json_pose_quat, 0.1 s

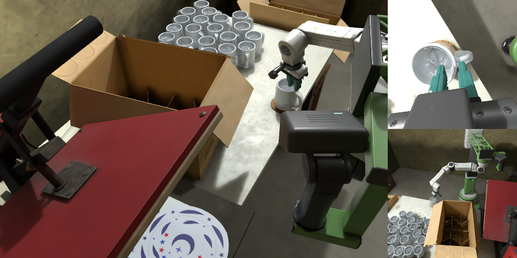R 490 -601 143, -15 -24 -96, -80 60 -2, 22. Camera 508 482 1029, 25 -63 -74, -95 -30 -6
{"arm": {"position": [0.490, -0.601, 0.143], "rotation": [0.122, 0.440, -0.887, 0.072], "gripper": 0.022}}

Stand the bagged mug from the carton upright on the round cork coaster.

{"arm": {"position": [0.492, -0.597, 0.167], "rotation": [0.103, 0.437, -0.883, 0.139]}}
